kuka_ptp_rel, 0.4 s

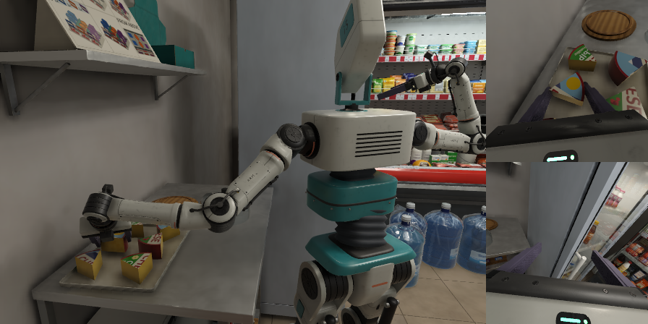R joints -11 76 95 127 -65 96 8, 296 -364 493, 88 32 -36, 40 -89 19, 128. L joints -39 49 79 58 -91 83 -71, 194 780 48, 69 0 -72, 1 -100 1, 79. Torso joints 394. Base. Camera -741 651 525, 92 -31 -25, -32 -95 -1

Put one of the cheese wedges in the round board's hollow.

R: PTP_REL {A1 -0.03, A2 0.13, A3 -0.04, A4 0.02, A5 -0.03, A6 -0.08, A7 0.09}
L: PTP_REL {A1 -3.33, A2 -1.36, A3 4.84, A4 15.68, A5 -2.96, A6 -0.27, A7 18.88}
L: GRIP(76.1)
